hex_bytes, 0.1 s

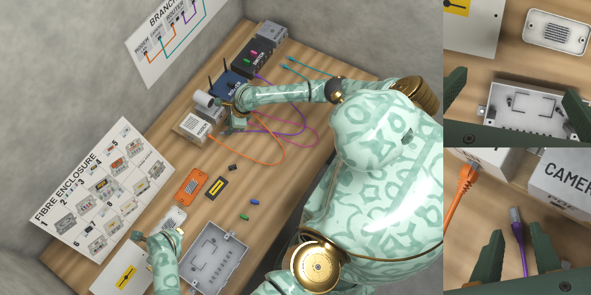R -118 1263 708, -42 91 -4, -8 0 100, 30. L -298 1146 233, -22 96 16, 58 0 81, 110. Base. Camera 1303, -10 89 44, 99 11 0

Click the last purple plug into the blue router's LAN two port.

7EE7FE85C800800800B95800800800800800800000800800800
